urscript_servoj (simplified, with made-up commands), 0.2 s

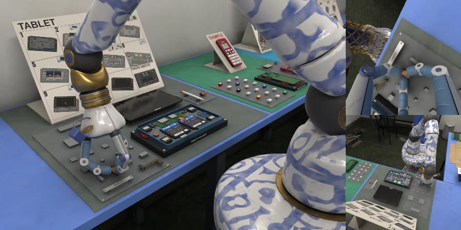R joints -37 37 -14 102 19 59 12, 403 211 9, -31 1 -95, 95 1 -31, 13, tips 0 -14 132, 13 8 132, -13 7 133. Torso joints 412. Base. Camera -84 497 419, 65 -61 -45, -68 -73 -1
servoj([-0.6511, 0.6474, -0.2473, 1.7881, 0.3298, 1.0355, 0.2056])
rq_move(231)
set_thumb([0.000, -0.014, 0.132])
set_index([0.013, 0.008, 0.132])
set_middle([-0.013, 0.007, 0.133])
set_torso([0.412])
set_base([0.000, 0.000, 0.0000])

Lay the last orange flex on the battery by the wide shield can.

servoj([-0.6511, 0.6471, -0.2474, 1.7890, 0.3303, 1.0351, 0.2053])
rq_move(244)
set_thumb([0.000, -0.010, 0.132])
set_index([0.009, 0.005, 0.132])
set_middle([-0.009, 0.005, 0.133])
set_base([0.000, 0.000, -0.0001])
